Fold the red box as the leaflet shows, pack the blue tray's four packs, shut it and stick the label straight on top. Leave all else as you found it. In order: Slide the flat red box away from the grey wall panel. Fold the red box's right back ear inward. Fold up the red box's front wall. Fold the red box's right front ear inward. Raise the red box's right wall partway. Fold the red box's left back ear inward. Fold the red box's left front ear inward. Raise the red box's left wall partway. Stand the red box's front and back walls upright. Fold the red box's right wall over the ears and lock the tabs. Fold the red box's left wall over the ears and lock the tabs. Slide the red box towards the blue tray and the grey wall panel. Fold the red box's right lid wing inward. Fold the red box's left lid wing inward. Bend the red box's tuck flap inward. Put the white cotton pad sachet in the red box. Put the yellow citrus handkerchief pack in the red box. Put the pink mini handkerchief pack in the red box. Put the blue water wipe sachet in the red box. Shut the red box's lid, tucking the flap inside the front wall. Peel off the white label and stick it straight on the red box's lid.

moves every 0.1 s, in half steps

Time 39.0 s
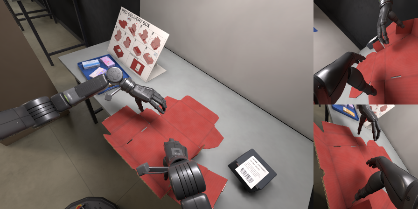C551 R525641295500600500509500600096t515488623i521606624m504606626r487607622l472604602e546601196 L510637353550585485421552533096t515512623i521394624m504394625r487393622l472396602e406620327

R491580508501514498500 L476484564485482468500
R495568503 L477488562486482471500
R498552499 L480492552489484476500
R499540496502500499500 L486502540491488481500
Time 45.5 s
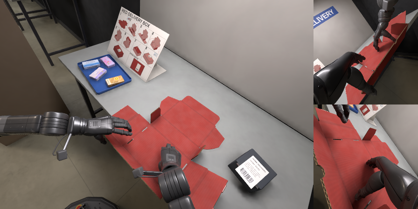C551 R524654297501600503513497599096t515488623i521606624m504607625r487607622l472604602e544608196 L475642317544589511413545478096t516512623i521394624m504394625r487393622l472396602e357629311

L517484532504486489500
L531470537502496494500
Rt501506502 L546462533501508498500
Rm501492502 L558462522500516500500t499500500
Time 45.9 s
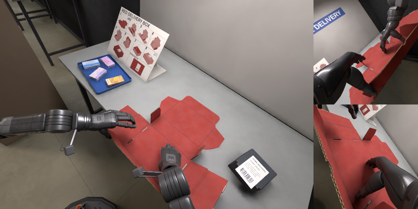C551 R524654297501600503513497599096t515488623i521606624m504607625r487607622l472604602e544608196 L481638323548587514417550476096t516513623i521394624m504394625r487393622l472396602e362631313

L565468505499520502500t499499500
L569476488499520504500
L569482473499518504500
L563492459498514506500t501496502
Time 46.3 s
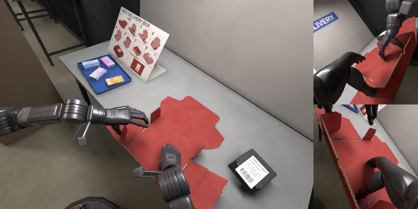C551 R524654297501600503513497599096t515488623i521606624m504607625r487607622l472604602e544608196 L493633322547588507413548487096t513515622i521394624m504394625r487393622l472396602e376629321

Rm502492502 L555500450500508506500t502495502
L541510441500504506500
L530520436498500506500t503495502
Rm501492502 L513526437498500506500t503496501
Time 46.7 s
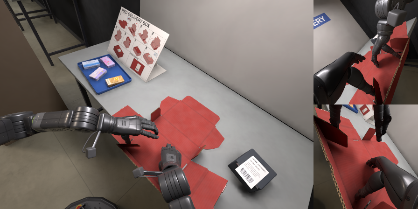C551 R524654297501600503514497599096t515488623i521606624m505607625r487607622l472604602e544608196 L501635311544590505411544490096t513512623i521394624m504394625r487393622l472396602e388633319

L502526446t503497501
L496518465t503499500
L496508486t503501500
L498498508t502502499
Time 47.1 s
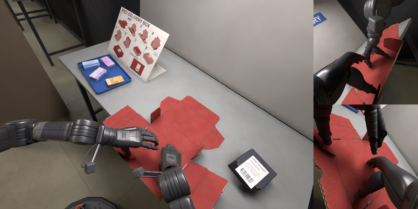C551 R524654297501600503514497599096t515488623i521606624m505607625r487607622l472604602e544608196 L501638303542590505410543490096t515508624i521394624m504394625r487393622l472396602e389637314

L499488525t502503499
L501478544501498498500
Rm500491501 L498474556t500503499
L484478560501498496500
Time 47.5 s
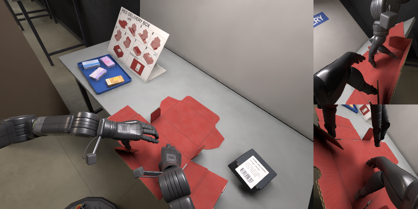C551 R524654297501600503514497599096t515488623i521606624m504607625r487607622l472604602e544608196 L501635310543590505411543490096t517511623i521394624m504394625r487393622l472396602e388633318

L467484561499498496500t499501500
L446492567500502494500
L429496575500506492500t499500500
L426502571500514492500t499500500
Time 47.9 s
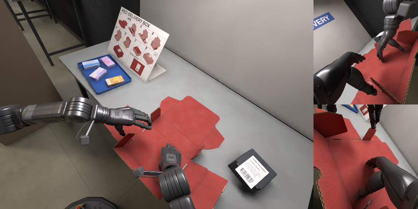C551 R524654297501600503513497599096t515488623i521606624m504607625r487607622l472604602e544608196 L492633323546588505412547491096t516512623i521394624m504394625r487393622l472396602e374626323

Rm500491502 L431504562499520489500
L437504556499522489500
L439506555499520489500e434442503
L441504555499518489500e455484484
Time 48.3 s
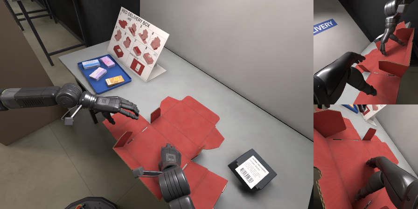C551 R524654297501600503513497599096t515488623i521606624m504607625r487607622l472604602e544608196 L479634335553585498415553502096t515512623i521394624m504394625r487393622l472396602e358611327

Rm501491502 L443506550499520489500e472524468
L436508552499524489500e483540466
L431514556500526487500e495540469
Rt501506501 L442536547499522489500
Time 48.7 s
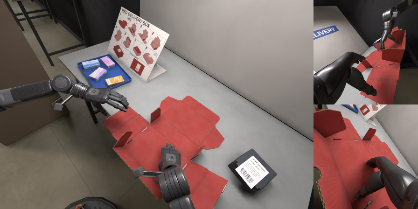C551 R524654297501600503513497599096t515488623i521606624m504607625r487607622l472604602e544608196 L467636346558581490420559514096t515512623i521394624m504394625r487393622l472396602e353616321

Rt501505501 L466560529499514491500
L489580509
L501580498499502498500
L512560489
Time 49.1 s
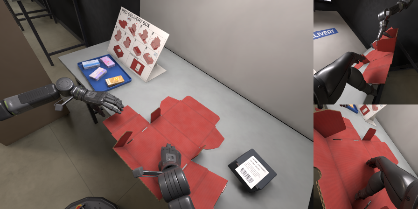C551 R524654297501600503513497599096t515488623i521606624m504606625r487607622l472604602e544608196 L463649350561578485424563518096t515512623i521394624m504394625r487393622l472396602e357625316

L520536481
L527512475
L530498471502502501500e505500504
Rm501492502 L526480477501504502500
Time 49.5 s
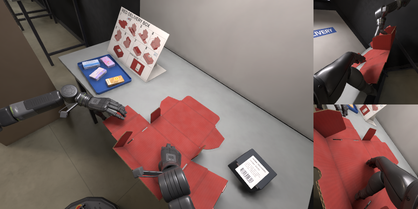C551 R524654297501600503513497599096t515488623i521606624m504606625r487607622l472604602e544608196 L467654345561578485425563518096t515512623i521394624m504394625r487393622l472396602e359628314

L517462484501506504500
L518430482500508506500
L524406476501510509500t503494502
Rm502493502 L538392464504512514500t504493503
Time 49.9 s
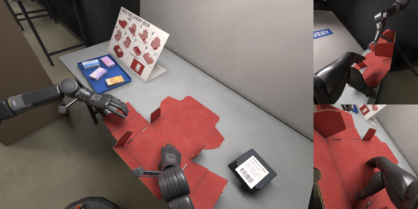C551 R524654297501600503514497599096t515488623i521606624m504606626r487607622l472604602e544608195 L469642343557580483423559523096t513517621i521394624m504394625r487393622l472396602e359621320

Rt501505502 L552394453505512518500t504492503
L566406443506512521500
Rt501505501 L575422433508510523500t502493502
L584444425509510524500
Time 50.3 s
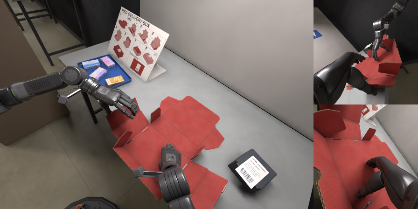C551 R524654297501600503514497599096t515489624i521606624m504606626r487607622l472604602e544608195 L480625332544588483418547532096t517511623i521394624m504394625r487393622l472396602e369613330

Rm501493501 L588464418509510524500
L582478425508508521500t500498500
L570484436509506519500t500499500
Rt500505501 L551466457507502517500t500499500
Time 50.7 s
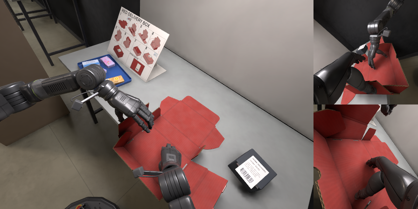C551 R524654297501600503514497599096t516489623i521606624m504606625r487607622l472604602e544608196 L495620318529595487414532539096t516509623i521394624m504394625r487393622l472396602e389610335

Rt500504501 L533440473506500514500
Rt500503500 L519428485505496512500t499499500
L511434491505496510500
L506458495t499498500
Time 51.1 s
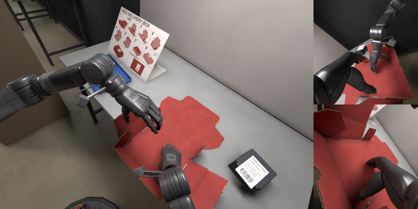C551 R524654297501600503514497599096t516489623i521606624m504606625r487607622l472604602e544608196 L499608314520598491411522539096t516509623i521394624m504394625r487393622l472396602e401602338

L502478499t500502500
Rt499504501 Lt500504500
L500498500500500500500
hold
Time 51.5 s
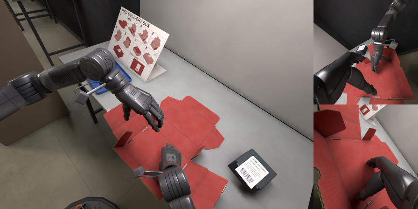C551 R524654297501600503514497599096t516489622i521606624m504606625r487607622l472604602e544608196 L499606314520598492410521539096t515512623i521394624m504394625r487393622l472396602e402601338

hold
hold
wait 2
R498496493 Lt500498500i500501500m500501500r500501500l500501500
R496478493493500502500 Lt499493501i500506501m500507500r500507500l500505503
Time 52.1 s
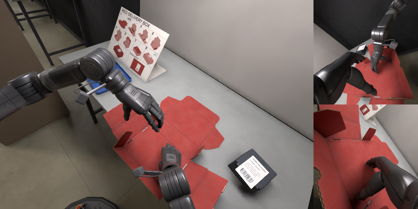C551 R524654297501600502514497599096t515490623i521606624m504606625r487607622l472604602e544608196 L500606314519598492410521539096t516512623i521395624m504394625r487393622l472396602e402601338

R488454490491502501500m500494501 Lt499487501i500511501m500512500r500512500l500508504
R476434489489504503500t500497500m499502500 Lt500485501i500515501m500512500r500512500
R456424478482508503500t500496500m499506499 Lt500488500i500513500m500512500r500512500l501507503
R444420472478512504500t500496500 L497498497t500488500i500511500m500512500r500512500l501506503
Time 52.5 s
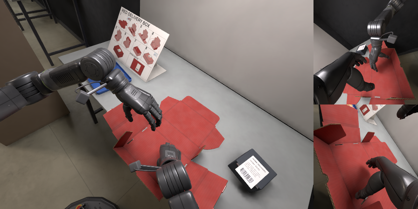C551 R520644294499600495516505598096t515489623i521606624m504603626r487607622l472604602e545603199 L500606314519598492410521539072t515496624i521411626m504408625r488408622l472404607e402601338

R437416468474514504500 Lt500487500i500511500m500512500r500512500l500510503
R438420469474512504500e498454556 Lt500487500i500512500m500512500r500512500l500514502
R449434474478510504500e499456546 Lt500490500i500511500m500512500r500511500l500511500
R462452480484508504500m500501500 Lt501493499i500504499m500502499r500506500l500508499e497494503
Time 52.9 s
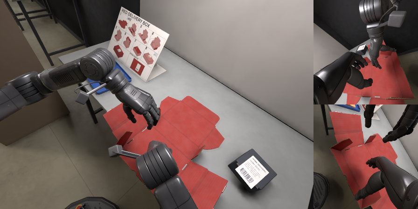C551 R508629288495598479524521595096t515488623i521606624m504606626r487607622l472604602e545595209 L499606314519598492410521539042t515481624i521425626m504423625r488423622l473420610e402601338

R481474488 Lt500502500i500502500m500501500r500501500l500495499
Lt500502500m500501500r500502500l500499500
Lt501487498i500509499m500506500l500504500
Lt500499500i500502500m500501500l500501500
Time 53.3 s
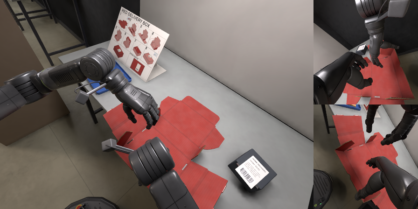C551 R506626287493597476526525593096t515488623i521606624m504606626r487607622l472604602e545593211 L500606314519598492410521539037t515479624i521428625m504426625r488426622l473421609e402600339

Lt500494500i500504500m500502500l500504500
Lt499505501i500496501
hold
R499498496 L499496496
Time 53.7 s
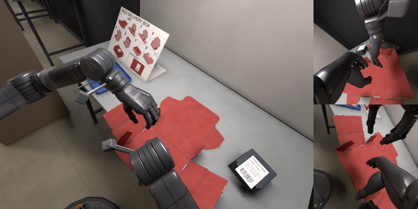C551 R506626287493597476526525593096t515488623i521606624m504606626r487607622l472604602e545593211 L500606314519598492410521539034t515477624i521428626m504428625r488427622l473424609e402600339

Lt500502500i500499500
hold
L499498498
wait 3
R499498498
hold
hold
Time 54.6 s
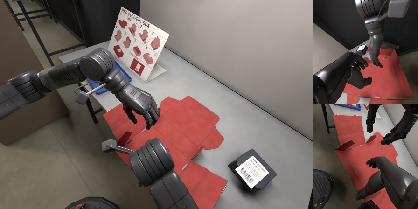C551 R506626286493597476526525593096t515488623i521606624m504606626r487607622l472604602e545593211 L499606314519598492410521539036t515479624i521428626m504428625r488427622l473425609e402600339

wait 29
B503500500
B512499502
B525497504
B538495506
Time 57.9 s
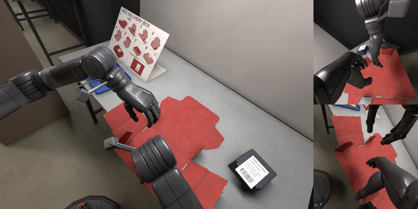C551 R508625289494597476525524594096t515488623i521606624m504606626r487607622l472604602e549593214 L501605317520598492410521539036t515479624i521428626m504428625r488427622l473425609e405600342

R509504505498500501500 B547494506
B551494507
B551494507
B546495507
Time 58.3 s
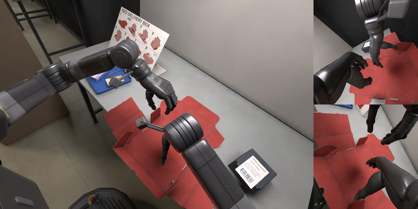C551 R525626305494597475523526594096t515488623i521606624m504606626r487607622l472604602e565593230 L518606332519598492409521537036t515479624i521428626m504428625r488427622l473425609e419600354

B536496505
B522497504
B508499502
hold
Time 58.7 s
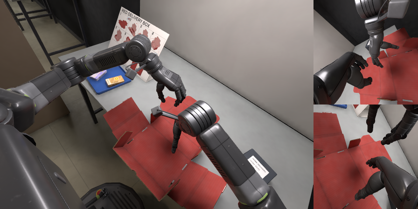C551 R532626313494597475522526594096t515488623i521606624m504606626r487607622l472604602e574592238 L525606340519598492409521536036t515479624i521428626m504428625r488427622l473425609e425600361

hold
hold
hold
hold
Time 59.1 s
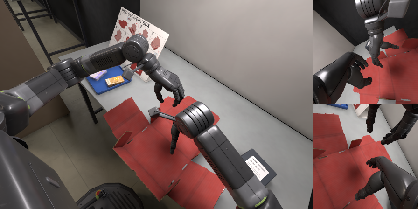C551 R531626312494597475522526594096t515488623i521606624m504606626r487607622l472604602e573592238 L523606339520598492409521536036t515479624i521428626m504428625r488427622l473425609e425600360

hold
hold
hold
hold
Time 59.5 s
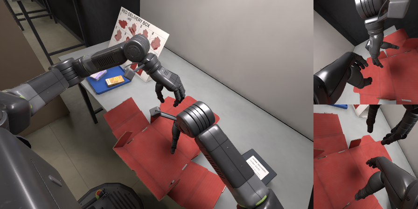C551 R531626312494597475522526594096t515488623i521606624m504606626r487607622l472604602e573592238 L524606339520598492409521536036t515479624i521428626m504428625r488427622l473425609e425600360

hold
hold
hold
hold
